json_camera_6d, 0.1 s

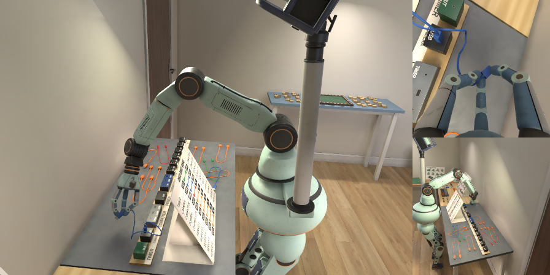R -320 288 1185, -17 98 -14, -98 -15 15, 11, tips 0 -8 146, 23 14 148, -5 2 146. Base. Camera 843, 4 -91 -41
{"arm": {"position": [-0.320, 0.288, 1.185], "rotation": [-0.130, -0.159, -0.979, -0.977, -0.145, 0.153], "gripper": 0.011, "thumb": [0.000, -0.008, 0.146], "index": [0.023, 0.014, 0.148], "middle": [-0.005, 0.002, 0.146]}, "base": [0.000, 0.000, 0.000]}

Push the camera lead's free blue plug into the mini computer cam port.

{"arm": {"position": [-0.303, 0.277, 1.191], "rotation": [-0.393, -0.145, -0.908, -0.918, 0.012, 0.396], "gripper": 0.000, "thumb": [0.000, -0.001, 0.143], "index": [0.010, 0.006, 0.142], "middle": [0.005, -0.003, 0.141]}, "base": [0.000, 0.000, 0.000]}
